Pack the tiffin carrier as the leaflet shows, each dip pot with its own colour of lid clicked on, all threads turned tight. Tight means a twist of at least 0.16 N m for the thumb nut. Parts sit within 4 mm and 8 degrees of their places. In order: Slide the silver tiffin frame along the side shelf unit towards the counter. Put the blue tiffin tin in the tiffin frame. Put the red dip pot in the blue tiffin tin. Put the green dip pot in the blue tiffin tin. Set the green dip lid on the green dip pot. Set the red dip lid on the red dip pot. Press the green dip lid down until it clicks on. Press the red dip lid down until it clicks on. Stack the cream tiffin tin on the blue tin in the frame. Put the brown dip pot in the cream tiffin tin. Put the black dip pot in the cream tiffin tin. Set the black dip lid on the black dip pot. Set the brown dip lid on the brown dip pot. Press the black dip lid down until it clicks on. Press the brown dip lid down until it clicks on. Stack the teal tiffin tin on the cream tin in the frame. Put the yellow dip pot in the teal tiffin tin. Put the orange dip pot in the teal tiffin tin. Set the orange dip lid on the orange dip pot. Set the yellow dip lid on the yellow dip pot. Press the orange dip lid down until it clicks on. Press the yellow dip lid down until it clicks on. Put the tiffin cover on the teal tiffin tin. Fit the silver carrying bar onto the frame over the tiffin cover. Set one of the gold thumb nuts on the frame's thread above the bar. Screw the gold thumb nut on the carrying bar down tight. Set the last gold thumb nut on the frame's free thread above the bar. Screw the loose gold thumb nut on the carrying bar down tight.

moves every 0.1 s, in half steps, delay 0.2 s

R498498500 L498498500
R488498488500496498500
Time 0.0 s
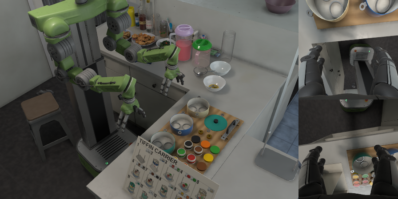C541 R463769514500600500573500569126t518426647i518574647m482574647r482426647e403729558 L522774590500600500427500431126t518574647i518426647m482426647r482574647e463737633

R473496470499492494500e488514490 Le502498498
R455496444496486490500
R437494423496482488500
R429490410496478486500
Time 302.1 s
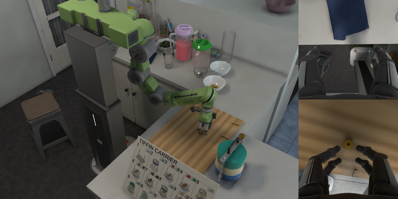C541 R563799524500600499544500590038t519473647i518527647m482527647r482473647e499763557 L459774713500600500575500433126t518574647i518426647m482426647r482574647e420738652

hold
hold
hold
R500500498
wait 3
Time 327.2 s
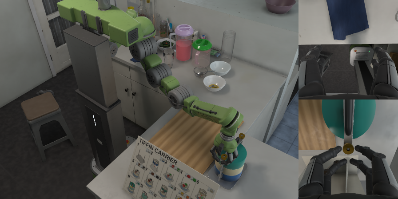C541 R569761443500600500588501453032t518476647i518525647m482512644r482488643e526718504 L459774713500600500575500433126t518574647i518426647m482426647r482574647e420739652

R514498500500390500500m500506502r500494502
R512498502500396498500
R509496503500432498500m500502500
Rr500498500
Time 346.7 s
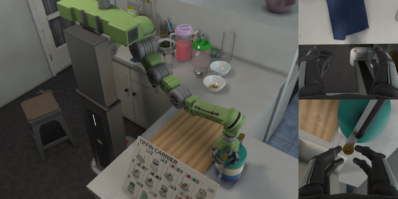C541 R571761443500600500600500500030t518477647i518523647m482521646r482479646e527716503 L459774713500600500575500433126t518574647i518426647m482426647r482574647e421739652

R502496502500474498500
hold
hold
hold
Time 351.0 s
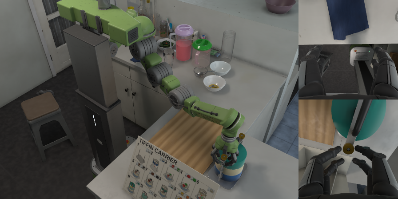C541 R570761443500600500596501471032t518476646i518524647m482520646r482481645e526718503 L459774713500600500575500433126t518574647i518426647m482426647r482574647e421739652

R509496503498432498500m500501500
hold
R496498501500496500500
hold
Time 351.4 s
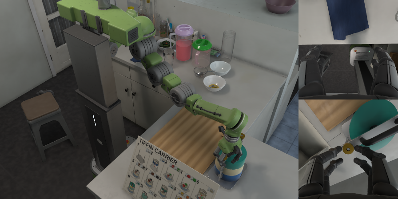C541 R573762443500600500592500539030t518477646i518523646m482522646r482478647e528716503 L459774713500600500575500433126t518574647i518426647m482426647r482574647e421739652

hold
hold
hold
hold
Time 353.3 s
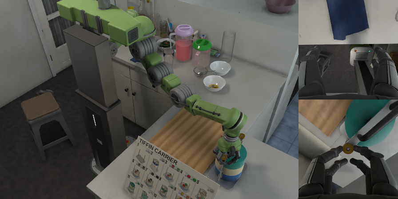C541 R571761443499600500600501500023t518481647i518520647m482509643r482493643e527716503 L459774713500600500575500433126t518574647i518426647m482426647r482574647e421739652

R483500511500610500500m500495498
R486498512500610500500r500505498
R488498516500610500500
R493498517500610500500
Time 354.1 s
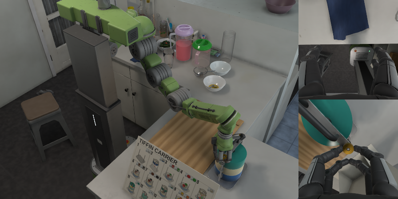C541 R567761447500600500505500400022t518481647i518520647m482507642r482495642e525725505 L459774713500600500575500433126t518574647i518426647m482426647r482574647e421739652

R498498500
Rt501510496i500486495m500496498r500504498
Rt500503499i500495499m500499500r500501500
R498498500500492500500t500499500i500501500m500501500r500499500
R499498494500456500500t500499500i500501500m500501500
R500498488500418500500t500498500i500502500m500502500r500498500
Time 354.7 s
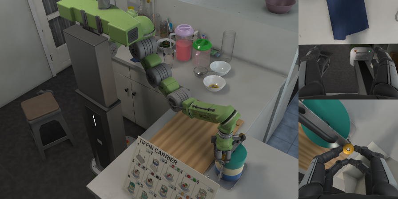C541 R567761447500600500501500400023t518481647i518520647m482508643r482495642e525726506 L458774713500600500575500433126t518574647i518426647m482426647r482574647e421739652

R502498486500396500500t500498500i500502500m500503500r500497500
R504498487500390500500t500496500i500504500m500504500r500496500
R506498489500390500500i500502500
R511498490500390500500t500499500i500500499m500507502r500490502
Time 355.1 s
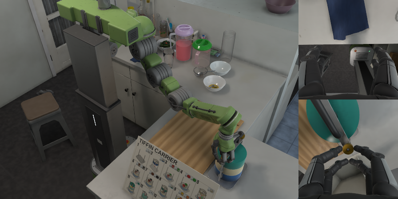C541 R568761445500600500547500412028t518478647i518522647m482510643r482493643e525723504 L459774713500600500575500433126t518574647i518426647m482426647r482574647e421739652

R513498492500390500500m500508503r500489503
R514498496500390498500i500499500m500508503r500490503
R514498500500390498500m500506502r500493502
R512498502500396500500
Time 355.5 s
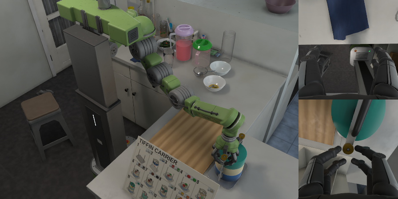C541 R570761443499600500596501471031t518476647i518523646m482516644r482485644e527718503 L459774713500600500575500433126t518574647i518426647m482426647r482574647e421739652

R507496503500434500500
R500498502500474500500
hold
hold
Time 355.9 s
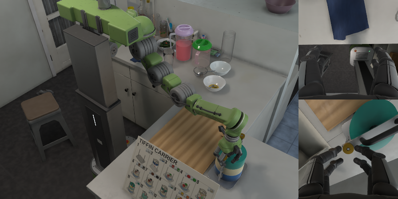C541 R573761443500600500592500538031t518477647i518523647m482522646r482478646e528715503 L459774713500600500575500433126t518574647i518426647m482426647r482574647e421739652

Rt500504500i500497500m500498501r500501501
R498498500500502500500t500506500i500494500m500496501r500504501
Rm500495500
R498498500500502500500t500501500i500499500m500494500r500505500
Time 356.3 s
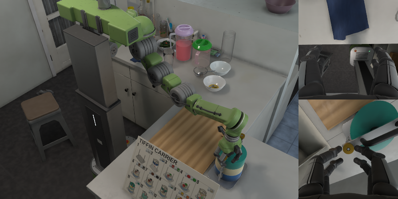C541 R573761443499600500592501538026t518480647i518522647m482521647r482479647e528715503 L459774713500600500575500433126t518574647i518426647m482426647r482574647e421739652

R496498501500504500500t500504499i500495499m500496499r500503499
R496498501500510498500t500509497i500489496m500491497r500508497
R490500500500542498500t501513495i500482493m500487494r500514494
R484500501500580500500t501514495i500481493m500486494r500514494
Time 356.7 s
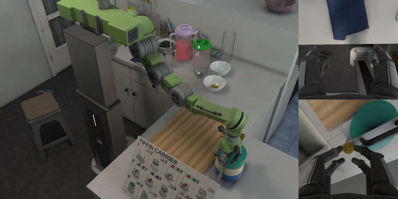C541 R573761443499600500593501536025t518480647i518521647m482516647r482483646e528715503 L459774713500600500575500433126t518574647i518426647m482426647r482574647e421739652

R482498501500602500500t500514495i500481493r500510496
R483498505500608500500
R483498509500610500500
R483498511500610500500
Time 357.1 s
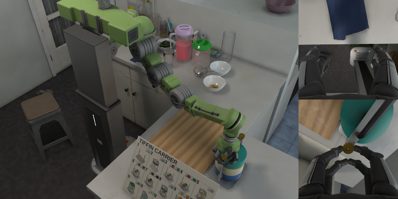C541 R570761443500600500596500472022t518481647i518519647m482506642r482493642e526719503 L459774713500600500575500433126t518574647i518426647m482426647r482574647e421739652

R486498514500610500500
R488498516500612500500
R493498517500612500500
R495498517500602500500
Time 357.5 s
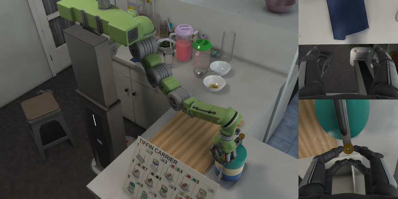C541 R567761445500600500547500412022t518482647i518519647m482506642r482493642e525723505 L459774713500600500575500433126t518574647i518426647m482426647r482574647e421739652

R498498512502566500500
hold
R498498502500504500500
hold
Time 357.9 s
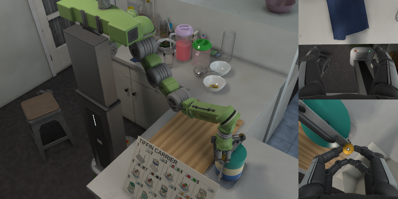C541 R567761447500600501500501400022t518482647i518519647m482506642r482493642e525725505 L459774713500600500575500433126t518574647i518426647m482426647r482574647e421739652

hold
Rt501510496i500485495m500496498r500504498
R500498500500492500500t500503499i500495499m500499500r500501500
R499498494500456500500t500499500i500501500m500501500r500499500
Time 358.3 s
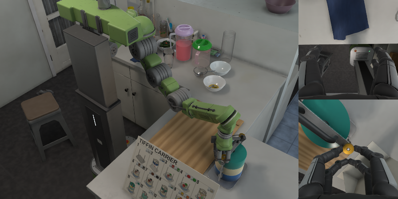C541 R567761447500600500500500400022t518482647i518520647m482506642r482493642e525726506 L459774713500600500575500433126t518574647i518426647m482426647r482574647e421739652

R500498488500416500500t500499500m500501500r500499500
R504498485500394500500t500498500i500502500m500502500r500498500
R506498485500390500500t500498500i500502500m500503500r500497500
R508498487500390500500t500496500i500504500m500508501r500493501
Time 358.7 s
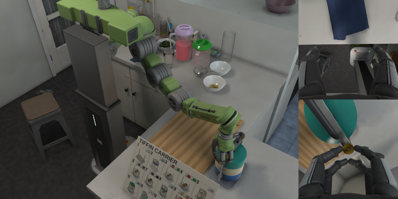C541 R567761446499600500538500408026t518480647i518522647m482507643r482492643e525724505 L458774713500600500575500433126t518574647i518426647m482426647r482574647e421739652

R509498491500390500500i500502499m500511502r500490502
R511496494500390498500t500499499i500500499m500511503r500490503
R514498498500390498500m500508503r500492503
R514498500500390500500t501501500m500505502r500495502
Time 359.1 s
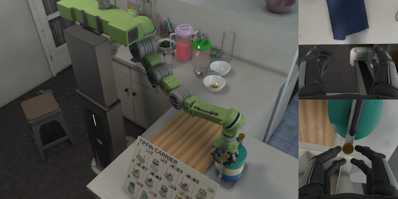C541 R570761443499600500592501462033t518476647i518524647m482515644r482484644e526719503 L459774713500600500575500433126t518574647i518426647m482426647r482574647e421739652

R512498502500398500500m500503501r500497501
R508498501500434500500
R502498502
R496498501500496500500m500501500r500499500
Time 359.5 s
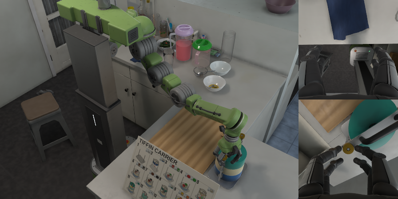C541 R573761443500600500593500537031t519477647i518524646m482522646r482478646e528715503 L459774713500600500575500433126t518574647i518426647m482426647r482574647e421739652

R496498501
Rt500504499i500498500m500498500r500502500
Rt500506499i500495500m500495500r500505500
R496498503500502500500t500506500
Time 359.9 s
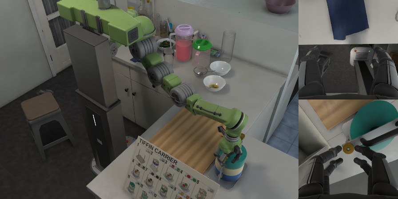C541 R573761443499600500592500539031t519477647i518524646m482522646r482477646e528715503 L459774713500600500575500433126t518574647i518426647m482426647r482574647e421739652

Rt499500500i500495500m500495500r500505500
R496498503500502500500t500501500i500498500m500499500r500501500
R496498501500502500500t500505498i500492497m500494498r500506498
R496498501500510500500t500511496i500486495m500489495r500511495
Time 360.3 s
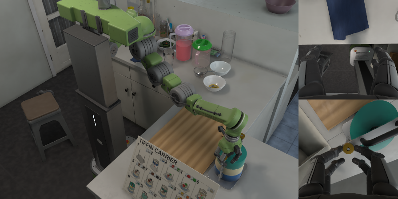C541 R573761443499600500593501538025t518480647i518521647m482517646r482483646e528715503 L459774713500600500575500433126t518574647i518426647m482426647r482574647e421739652

R490498500500544498500t500513495i500483493m500486494r500514494
R484498501500580498500
R480498501500602500500i500483494m500494498r500506498
R481498505500608500500
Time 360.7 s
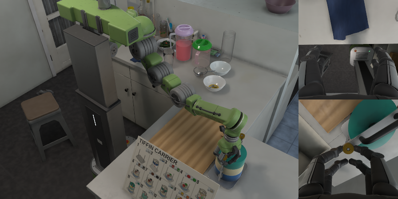C541 R572762443500600500598500518023t518482646i518520646m482507642r482493642e528716503 L459774713500600500575500433126t518574647i518426647m482426647r482574647e421739652

R483498507500610500500
R483498511500610500500
R486498512500612500500
R488498516500612500500
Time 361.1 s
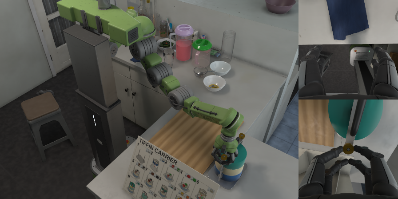C541 R568761444500600500578500437023t517482646i518520646m482506642r482494642e525721504 L459774713500600500575500433126t518574647i518426647m482426647r482574647e421739652

R491498518502612500500
R495498517502602500500
R494500511500568500500
R495498505i499482493
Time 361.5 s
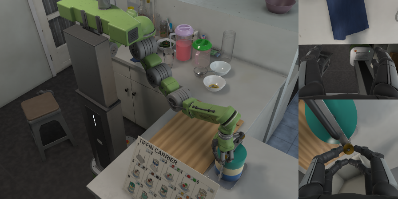C541 R567761447500600500520500402022t518482646i518520647m482506642r482494642e525724505 L459774713500600500575500433126t518574647i518426647m482426647r482574647e421739652

Ri499482493
Ri499482493
Rt501509497i499486496m500497499r500503499
Rt500503499i500495499m500499500r500501500
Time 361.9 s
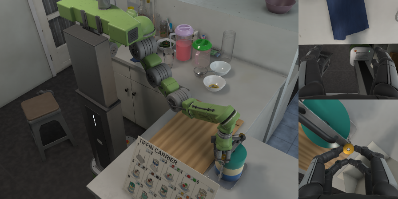C541 R567761447500600500500500400022t518482646i518520646m482506642r482494642e524726506 L459774713500600500575500433126t518574647i518426647m482426647r482574647e421739652

R498498498500492500500t500499500i500501500m500501500r500499500
R497498494500458500500t500499500i500501500m500501500r500499500
R498500490500422500500t500498500i500502500m500502500r500498500
R502500486500400500500t500498500i500502500m500503500r500497500
R506498485500394500500t500497500i500503500m500503500r500497500
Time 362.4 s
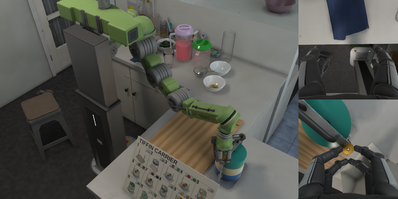C541 R567761447500600500520500402026t518480646i518522647m482508643r482492643e525725505 L459774713500600500575500433126t518574647i518426647m482426647r482574647e421739652

R508496489500394500500m500505501r500495501
R509496492500400500500t500499500i500500499m500509503r500491503
R505498495500436500500i500499500m500510503r500490503
R500498498498474498500m500509503r500491503
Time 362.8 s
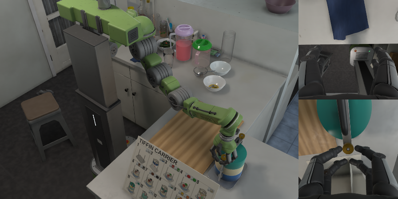C541 R569762444499600501581501441032t518477646i518525647m482512643r482488643e526720503 L459774713500600500575500433126t518574647i518426647m482426647r482574647e421739652

Rt501500500i500499500
R496498501500500500500m500503501r500497501
Rm500502500r500498500
hold
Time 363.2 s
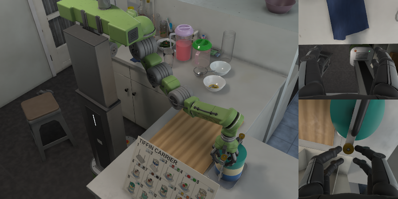C541 R569762443500600500591500459030t518477646i518523647m482521646r482479646e526720503 L459774713500600500575500433126t518574647i518426647m482426647r482574647e421739652

Rt500503500i500497500m500497500r500503500
R498498502500502500500t500505500i500492500m500496500r500505500
Ri500493500m500496500r500506500
R498498502500502500500t500505500i500501500m500495500
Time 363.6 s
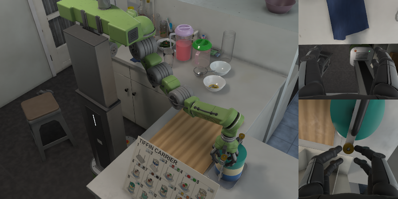C541 R569761443499600500591501458028t519479646i518522647m482521646r482479646e526719503 L459774713500600500575500433126t518574647i518426647m482426647r482574647e421739652

R496498501500502500500t499500500i500501499m500496500r500504500
R496500501500502500500m500496500r500504500
R498500500500504498500t500506498i500491497m500495498r500505498
R496498503500512498500t500516494i500477492m500482492r500518492
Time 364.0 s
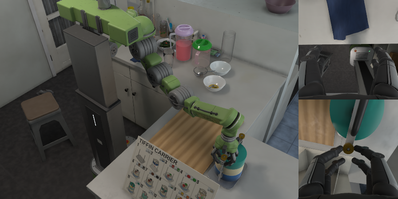C541 R569761443499600500590501457026t518480647i518522647m482516646r482484646e526719503 L459774713500600500575500433126t518574647i518426647m482426647r482574647e421739652

R494498503500522500500t501525489i500466484m500471484r500529484
R494498503500528500500t500527486i500463481m500472483r500528483
R495496505500530500500t500527487m500477486r500523486
R493496505500532500500t501528486
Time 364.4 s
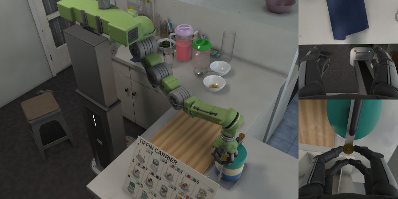C541 R569762443500600500584500446021t518482647i518519646m482505642r482495642e526720503 L459774713500600500575500433126t518574647i518426647m482426647r482574647e421739652

R495498505500534500500
R495498505500534500500i500463480
R495496505500534500500
R495498505500534500500
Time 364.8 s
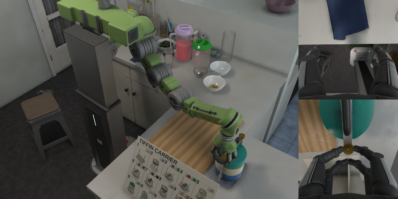C541 R568762444500600500570500428021t517482646i518519646m482505642r482495642e525722504 L459774713500600500575500433126t518574647i518426647m482426647r482574647e421739652

R495498505500532500500
R492498501500520500500
hold
Rt500525487
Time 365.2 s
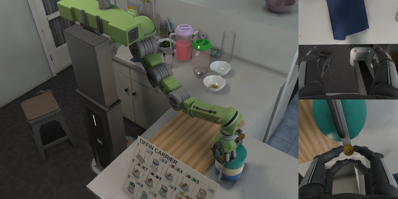C541 R568762445500600500554500416020t519483646i518519646m482505642r482495642e525723504 L459774713500600500575500433126t518574647i518426647m482426647r482574647e420739652

R493496497500502500500
hold
hold
Rt500507496i500483493
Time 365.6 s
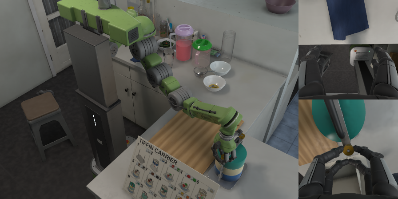C541 R568762445500600501554501416020t518483646i518519646m482505642r482495642e525723504 L459774713500600500575500433126t518574647i518426647m482426647r482574647e421739652

Rt500486499i500508499
Rt500488498i500507499
Rt500487499i500507499
R494498501t500490500i500510500
Rt500496501i500507501
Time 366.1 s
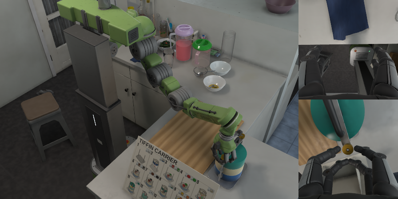C541 R568761445500600500553501415038t518471645i518525645m482505642r482495642e525723504 L459774713500600500575500433126t518574647i518426647m482426647r482574647e421739652

Rt500500501
Rt500503501
Rt500502501i500500501
hold
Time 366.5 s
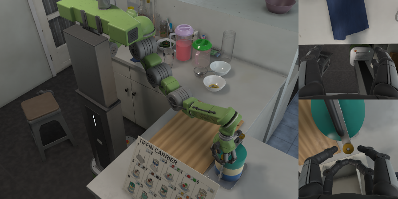C541 R568761445500600500553501415048t518467645i518531646m482505642r482495642e525723504 L459774713500600500575500433126t518574647i518426647m482426647r482574647e421739652

hold
hold
R501498496500458500500t500502501i500497500m500498499r500502499
R505498491500424500500t500504500i500495500m500519505r500481505
R505498493500438500500t500505500i500495500r500480505
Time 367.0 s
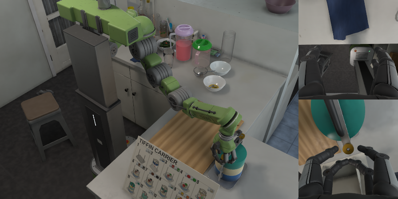C541 R568761445500600501555501416046t518469646i518531647m482505642r482495642e525723504 L459774713500600500575500433126t518574647i518426647m482426647r482574647e421739652

Rt500506500i500495500r500483504
Rt500505500i500496500
Rt500503499i500495498m500496498r500504498
Rt500502500i500498500m500497500r500503500
